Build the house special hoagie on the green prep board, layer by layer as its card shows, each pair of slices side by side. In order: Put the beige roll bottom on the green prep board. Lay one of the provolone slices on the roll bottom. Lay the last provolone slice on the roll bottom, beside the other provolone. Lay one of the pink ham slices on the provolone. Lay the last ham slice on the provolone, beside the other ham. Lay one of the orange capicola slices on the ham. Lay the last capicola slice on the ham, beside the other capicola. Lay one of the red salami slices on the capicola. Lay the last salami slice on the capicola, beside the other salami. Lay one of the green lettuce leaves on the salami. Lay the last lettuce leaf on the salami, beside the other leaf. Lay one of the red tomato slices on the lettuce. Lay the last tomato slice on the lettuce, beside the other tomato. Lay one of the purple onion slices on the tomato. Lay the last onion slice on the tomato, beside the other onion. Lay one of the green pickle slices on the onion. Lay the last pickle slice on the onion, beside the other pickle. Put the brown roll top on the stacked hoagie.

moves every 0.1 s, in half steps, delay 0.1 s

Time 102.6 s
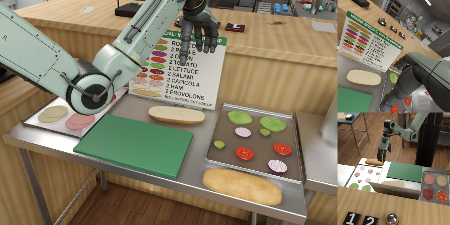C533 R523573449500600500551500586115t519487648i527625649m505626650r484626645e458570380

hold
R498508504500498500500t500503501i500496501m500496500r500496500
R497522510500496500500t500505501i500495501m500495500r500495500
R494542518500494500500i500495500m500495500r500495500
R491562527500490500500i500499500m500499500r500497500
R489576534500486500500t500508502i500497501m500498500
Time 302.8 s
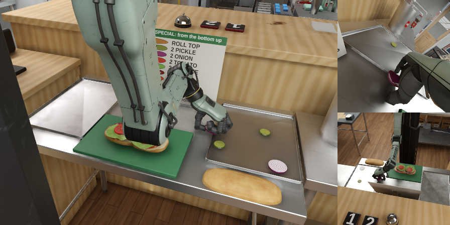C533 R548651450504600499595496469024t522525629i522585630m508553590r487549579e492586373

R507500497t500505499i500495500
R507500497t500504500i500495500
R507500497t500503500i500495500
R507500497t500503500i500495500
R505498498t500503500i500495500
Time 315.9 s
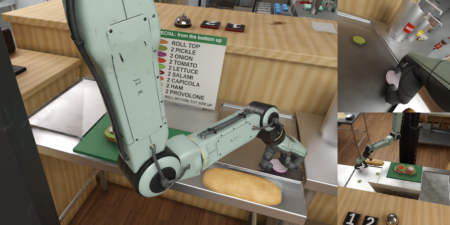C533 R595651406501600501598499521025t522526629i522587630m508553578r487550571e495592346

R503496497496500515500t500502500m500499503r500500502
R502494499496500521500t500501500m500500504r500499503
R502494499495500524500m500500504r500499503
R501494502495502522500m500500503r500499503
R491496515495506513500m500500503r500500503
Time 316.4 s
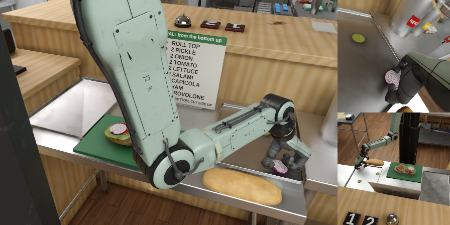C533 R595650405484599497597516521024t522527628i523586630m508553583r487549574e501591349

R478498530498510505500m500500503
R466500542498514501500r500500502
R461500550500518500500
R460500553500520500500m500500501
R460500553498520501500r500500501
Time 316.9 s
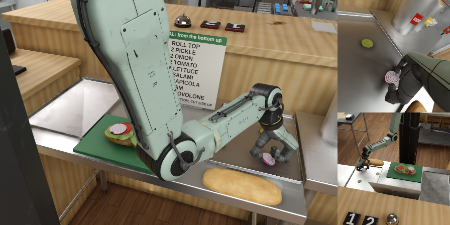C533 R587650415480598498598520508023t522527628i523586630m508553586r487549577e503590354

R460498553500520500500m500500501
R458498554500520500500
R458500552499520503500
R459500551499518503500
R463498550502518504500
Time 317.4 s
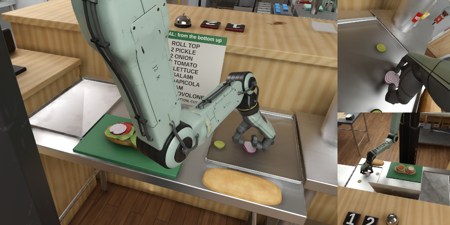C533 R575650430480598501597520488023t522527628i523586630m508553587r487549578e502589361

R466498546503516507500
R468498541503516512500
R469496538504514514500
R470496535506512513500m500500501
R468498532505512511500
